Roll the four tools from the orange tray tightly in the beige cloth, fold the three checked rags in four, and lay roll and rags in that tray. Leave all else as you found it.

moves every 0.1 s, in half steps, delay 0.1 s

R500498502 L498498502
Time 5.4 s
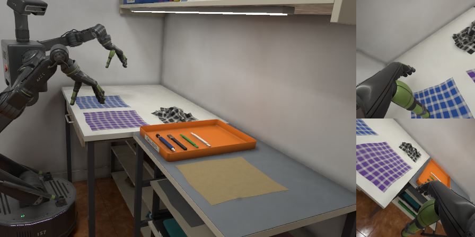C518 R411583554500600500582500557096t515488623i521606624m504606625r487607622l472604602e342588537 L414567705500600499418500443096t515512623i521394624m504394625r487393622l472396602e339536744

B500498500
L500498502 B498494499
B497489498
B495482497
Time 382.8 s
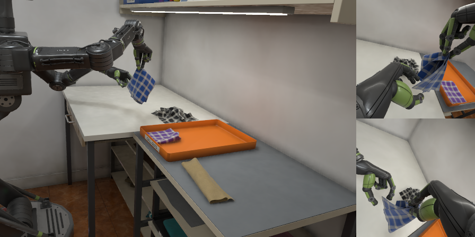C518 R456556630501600502534498594000t514534625i524547624m508550625r490543556l478542551e429534537 L441580638546555430416500445032t515477624i523430625m507429625r490460566l479461560e334592681

hold
Lt500495500i500504500m500505500
hold
Lm500505500
L498498498t500496500i500504500m500505500
Lt500497500m500505500
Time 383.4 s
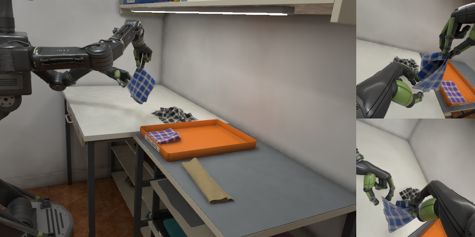C518 R456556630501600502534498594000t514534625i524547624m508550625r490543556l478542551e429534537 L441581638546555430416500445023t515472624i523434625m507435625r490460566l479461560e334592681

Lt500497500i500504500m500505500
Lt500497500i500504500m500505500
Lt500496500i500504500m500505500
Lt500496500i500504500m500505500
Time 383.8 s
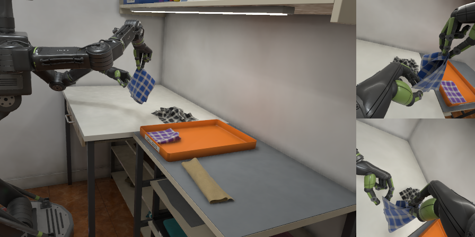C518 R456556630501600502534498594000t514534625i524547624m508550625r490543556l478542551e429534537 L441581638546555430416500445014t515468624i523438625m507441626r490460566l479461560e334592681

Lt500496500i500504500m500506500
Lt500496500i500504500m500506500
Lt500496500i500504500
Lt500496500i500504500
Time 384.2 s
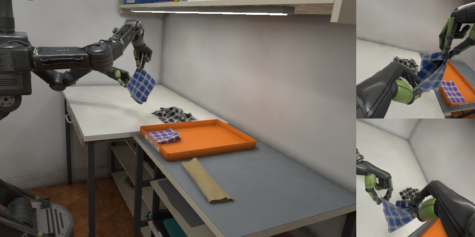C518 R456556630501600502534498594000t514534625i524547624m508550625r490543556l478542551e429534537 L441581638546555430416500445005t515464624i523442625m507447626r490460566l479461560e334592681

Lt500496500i500504500m500505500
Lt500496500i500505500
Lt500495500i500505500
Lt500493499i500506499
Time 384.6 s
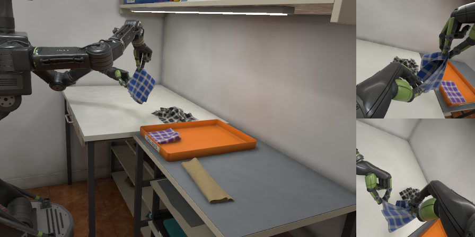C518 R456556630501600502534498594000t514534625i524547624m508550625r490543556l478542551e429534537 L441581638546555430416500445000t515462625i524447626m507450627r490460566l479461560e334592681

hold
Lt500488496i498505498m499507496r500500499l500500499
Lt501480493i497508497m498511494r500500497l501500497
Lt502475490i496510496m498513493
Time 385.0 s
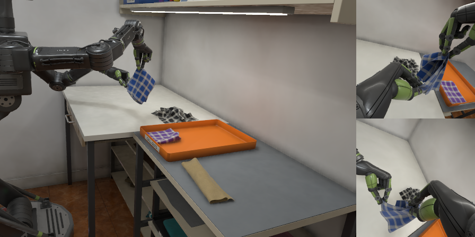C518 R456556630501600502534498594000t514534625i524547624m508550625r490543556l478542551e429534537 L441581638546555430416500445000t515462626i524449626m507451627r490460566l478461559e334592681

Lr500500497l501499497
L498498498i497510496m499512493r500500497l501499497
Lr500500497
Lr500500497l500500498
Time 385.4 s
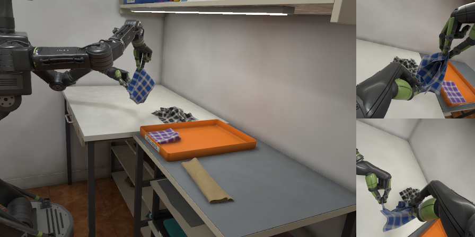C518 R456556630501600502534498594000t514534625i524547624m508550625r490543556l478542551e429534537 L441581638546555430416500445000t514459625i523450626m505452626r490460562l479460556e334592681

Lr500500497l500500498
Ll500500498
Lr500499497l500499498
Lm497510494
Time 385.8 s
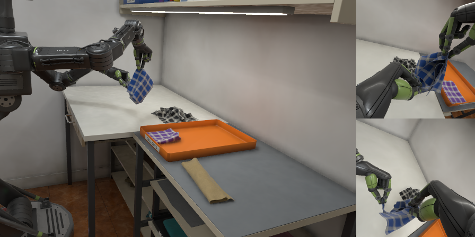C518 R456556630501600502534498594000t514534625i524547624m508550625r490543556l478542551e429534537 L441581638546555430416500445000t515459625i523451625m507453626r490460559l479460553e334592680

Ll500499499
Lr499499499l500499499
hold
Lr500499499
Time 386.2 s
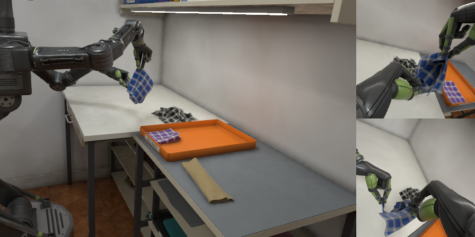C518 R456556630501600502534498594000t514534625i524547624m508550625r490543556l478542551e429534537 L441581638546555430416500445000t516459625i523451625m508453626r490459557l478459552e334592680

Lr500498499
hold
hold
hold
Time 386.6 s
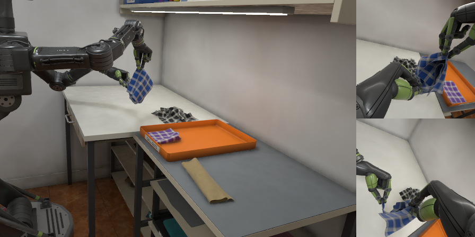C518 R456556630501600502534498594000t514534625i524547624m508550625r490543556l478542551e429534537 L441581638546555430416500445000t516459625i523451625m508453626r490457556l478458551e334592680

hold
Rt503525491i497493497m497492495
Rt502511496i499505501m498503499r500500503l501499502
Rt501492499i501519502m500518500r500499504l501498505
